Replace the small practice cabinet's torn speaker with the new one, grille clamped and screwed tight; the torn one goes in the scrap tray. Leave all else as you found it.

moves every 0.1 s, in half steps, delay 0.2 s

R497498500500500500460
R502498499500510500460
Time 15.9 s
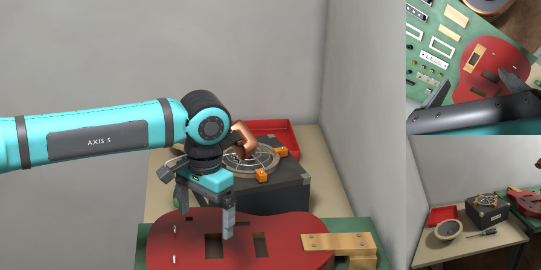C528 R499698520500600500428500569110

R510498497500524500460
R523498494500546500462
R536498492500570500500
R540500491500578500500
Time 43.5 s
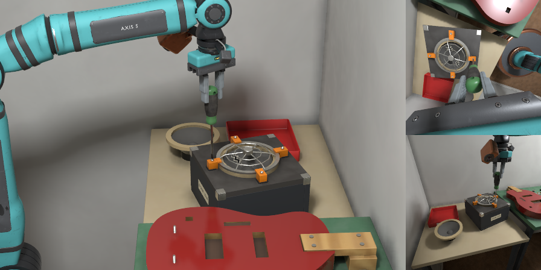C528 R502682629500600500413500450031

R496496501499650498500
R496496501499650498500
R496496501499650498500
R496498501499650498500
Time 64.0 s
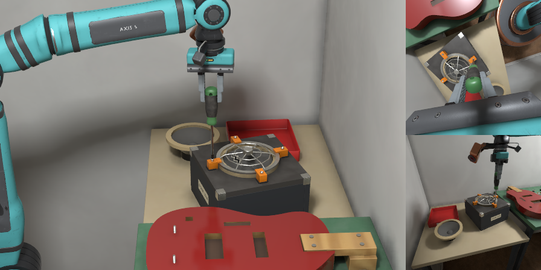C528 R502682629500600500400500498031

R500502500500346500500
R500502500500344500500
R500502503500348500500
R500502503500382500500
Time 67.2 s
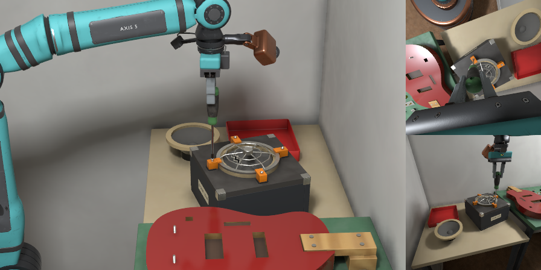C528 R502682629500600500505500600031

R499502498500360500500
R499502498500352500500
R499502498500350500500
R499502498500350500500
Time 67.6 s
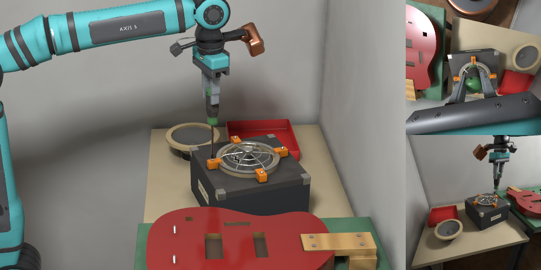C528 R501682629500600500447500585031

R499502498500350500500
R500502500500350500500
R500502500500350500500
R500502500498350501500
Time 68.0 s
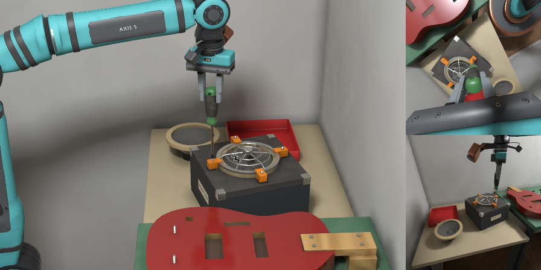C528 R501682629500600500402500520031

R500502500500350500500
R500502500500348500500
R500502500500348500500
R501502502500350500500
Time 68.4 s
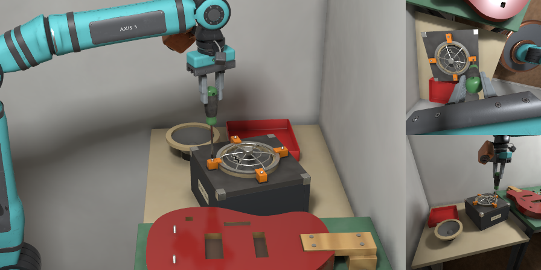C528 R502682629500600500417500444031

R500502503500358500500
R498502501500394500500
hold
hold
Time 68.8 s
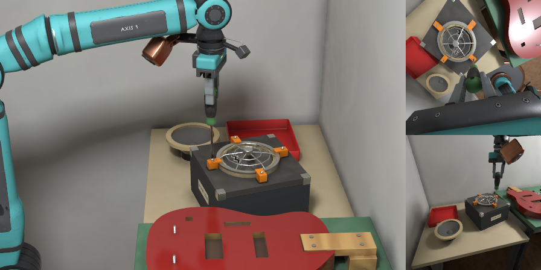C528 R502682629500600500482500402031

R498502501500490500500
hold
hold
R497498500
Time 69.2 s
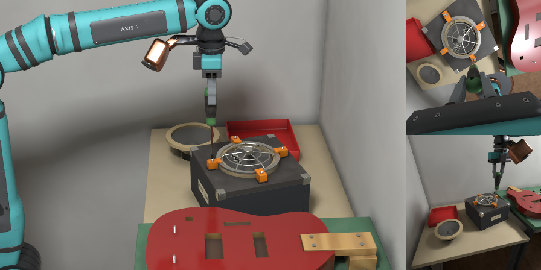C528 R502682629500600500500500400031

R497494500
R497488500500504500500
R499480498500512500500
R505476497500534500500
R511478492500560500500
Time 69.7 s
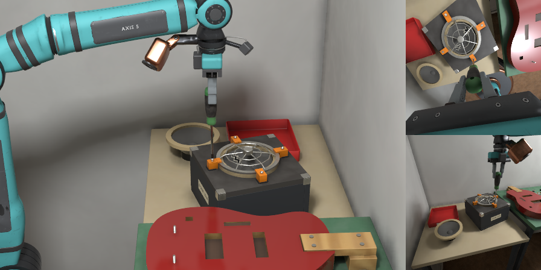C528 R502682629500600500499500400031

R519484489500594500500
R524490485500620500500
R530494483500636500500
R532496482499644498500
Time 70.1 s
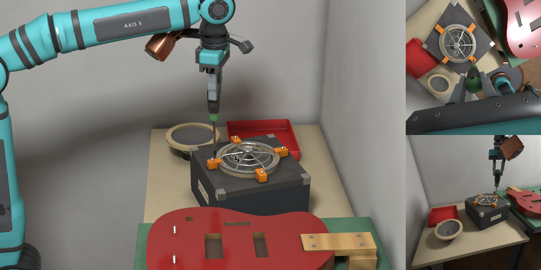C528 R504679628499600500465500406031

R532496482499648498500
R532496482500650497500
R532494482500650497500
R533496484502650499500
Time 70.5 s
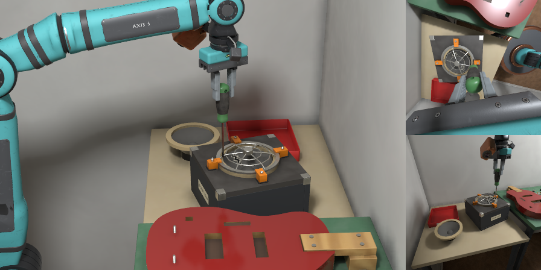C528 R510679625499600499409499458031

R532496482500650500500
R532496482500652500500
R532496482499652498500
R533496484499652498500
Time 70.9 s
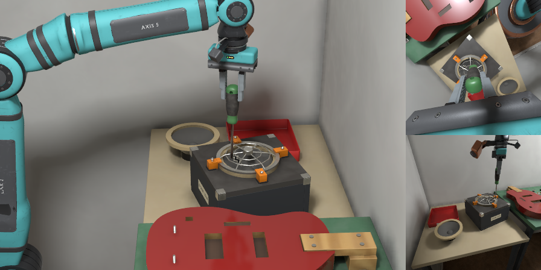C528 R515678623499600500407499537031

R530496483499650498500
R530494483499650498500
R532496482499650498500
R532496482500650500500
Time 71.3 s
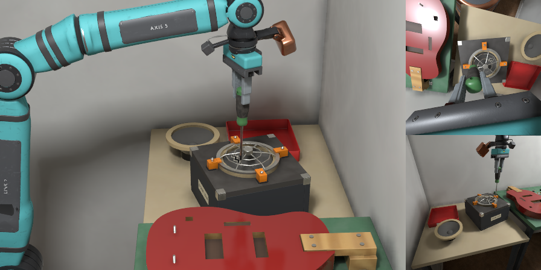C528 R520678620500600501464499593031

R533496484498650501500
R530496483498650501500
R532498482498650501500
R530498483497648500500
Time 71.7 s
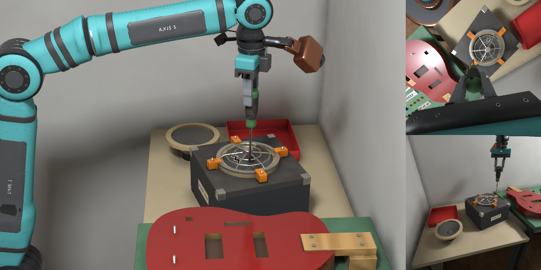C528 R526678617500600501544499590031

R527500486499634498500
R523504488500614500500
R516508491500582500500
R508508494498552501500
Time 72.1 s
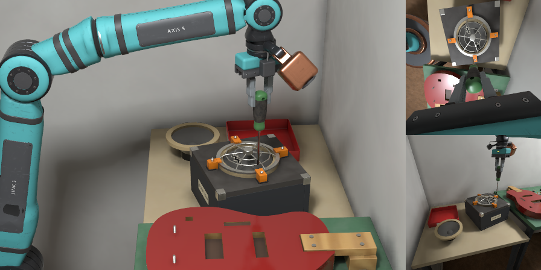C528 R531678615500600500594500534031

R503506498
hold
R498498501500504500500
hold
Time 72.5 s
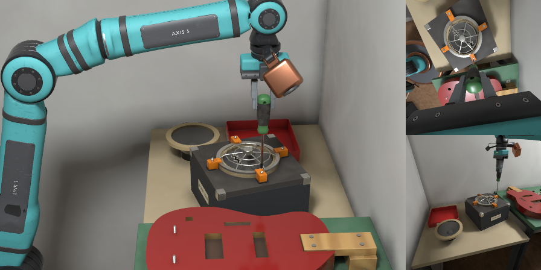C528 R533680614500600500600500505031

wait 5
R496496501
hold
hold
R496502501
R496508501500498500500
R496516501
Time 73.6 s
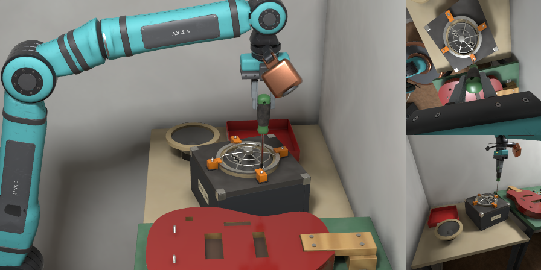C528 R533680614500600500600500504031

R496518501500490500500
R496514501500454500500
R496506501500412500500
R496502501500378500500
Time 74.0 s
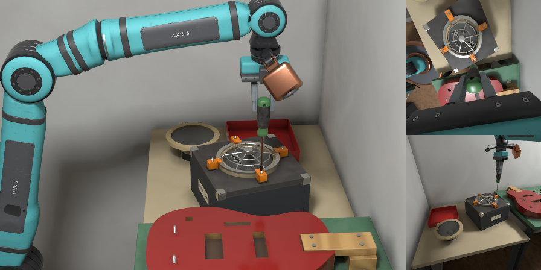C528 R533682614500600500600500505031

R496502501501360502500
R496500501501354502500
R494500499501352502500
R494500499501372502500
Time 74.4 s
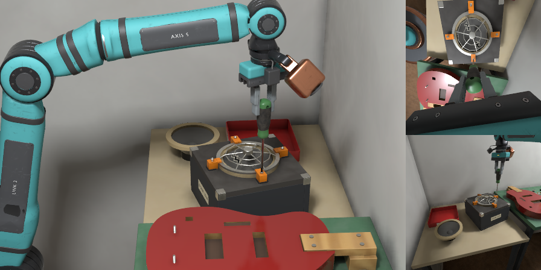C528 R533683614500600500583500556031

R497500500501414502500
R497500500501454502500
hold
hold
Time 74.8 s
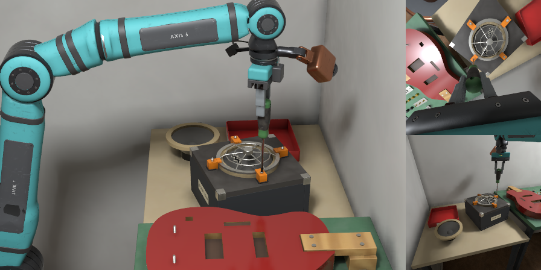C528 R532683614500600500527500596031

hold
hold
R496500501500456500500
R497500500500412500500
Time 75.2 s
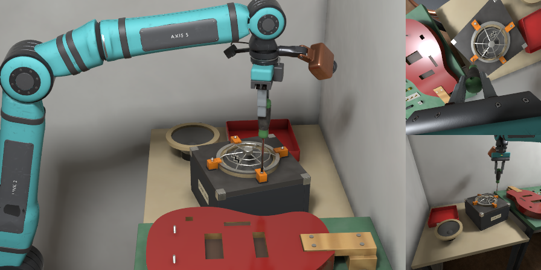C528 R533683614500600500519500598031

R497500500500374500500
R497500500501360502500
R499500498501356502500
R499500498501354502500
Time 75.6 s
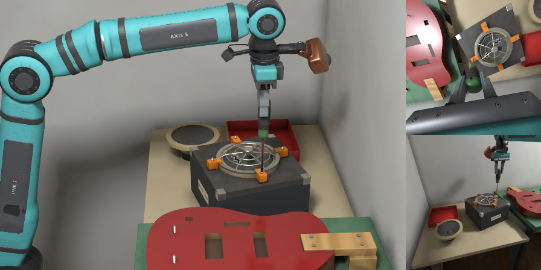C528 R532683614500600500484501599031

R499500498501352502500
R497500500501352502500
R497500500501352502500
R498500501500352500500
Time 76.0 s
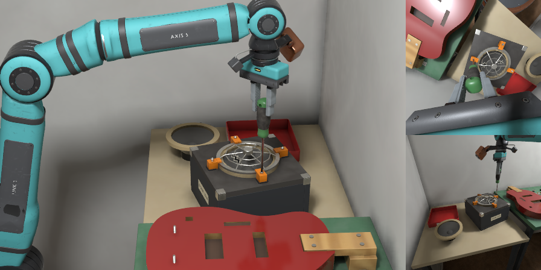C528 R533683613500600500419500559031

R498500501501352502500
R498500501500352503500
R498500501500352503500
R498500501498352501500
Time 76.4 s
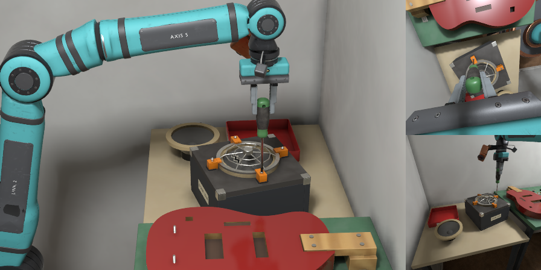C528 R533683613501600500402501483031

R498500501500352500500
R498500501500360500500
R498500501500398503500
R497500502498440501500
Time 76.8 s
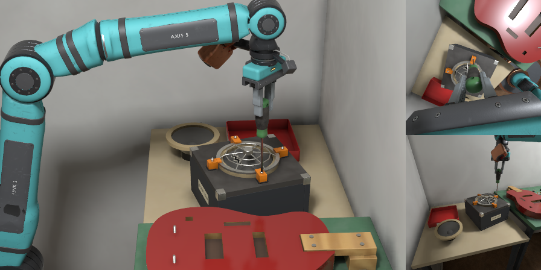C528 R533683613501600500444500417031

R497500502
hold
hold
hold
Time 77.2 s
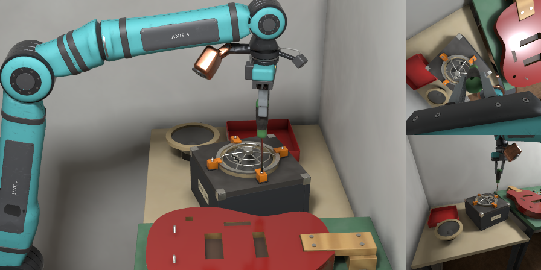C528 R533683614500600500485500401031

R497494500501510502500
R497488500501526502500
R497486500501562502500
R496488501500600500500
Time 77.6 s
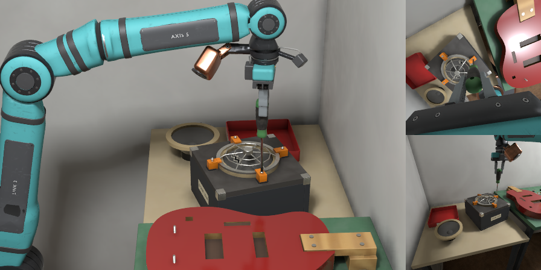C528 R533683614500600500485500401031

R494492499500628500500
R494496499500642500500
R496496498500648500500
R497496500502650499500
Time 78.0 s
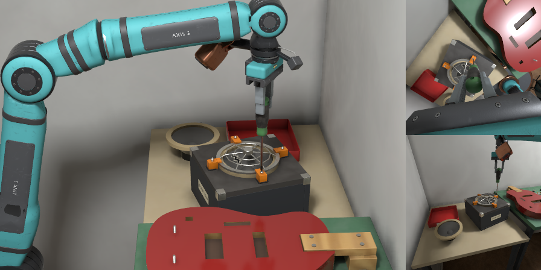C528 R533682613500600500445499417031

R497496500502650499500
R496496501500650497500
R496496501499650498500
R496498501500650500500
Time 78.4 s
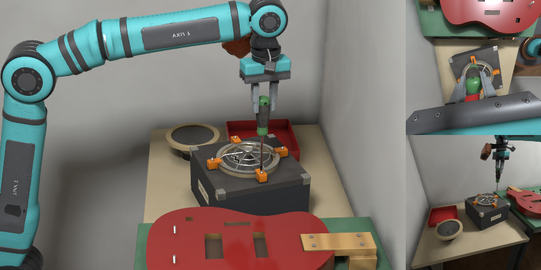C528 R533682613499600500402499483031

R496498501500650500500
R496498501500650500500
R494496502499650498500
R495496503499650498500
